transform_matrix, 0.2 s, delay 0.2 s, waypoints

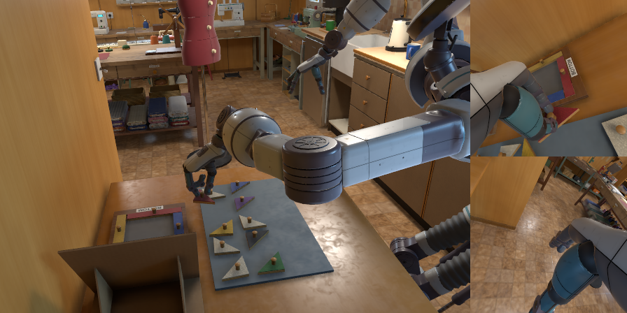R 559 -547 224, 0 0 -100, 100 0 0, 119, tips 21 -14 152, 30 130 154, 6 130 155. L 826 198 100, -1 0 -100, -81 -59 1, 3, tips 21 -39 153, 24 -72 155, 9 -54 89. Base. Camera 433 1197 738, 24 -87 -44, -97 -25 -4
right matrix: 0.000 1.000 0.001 0.559 1.000 0.000 0.001 -0.547 0.001 0.001 -1.000 0.224; gripper: 0.119; thumb: 0.021 -0.014 0.152; index: 0.030 0.130 0.154; middle: 0.006 0.130 0.155
left matrix: 0.590 -0.808 -0.009 0.826 -0.808 -0.590 0.001 0.198 -0.006 0.007 -1.000 0.100; gripper: 0.003; thumb: 0.021 -0.039 0.153; index: 0.024 -0.072 0.155; middle: 0.009 -0.054 0.089
base: 0.000 0.000 0.000

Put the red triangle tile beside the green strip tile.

right matrix: 0.000 1.000 0.001 0.560 1.000 0.000 0.000 -0.546 0.000 0.001 -1.000 0.224
left matrix: 0.368 -0.930 -0.003 0.862 -0.930 -0.368 -0.008 0.233 0.006 0.006 -1.000 0.103; gripper: 0.000; thumb: 0.021 -0.042 0.153; index: 0.024 -0.069 0.154
base: 0.000 0.001 0.001
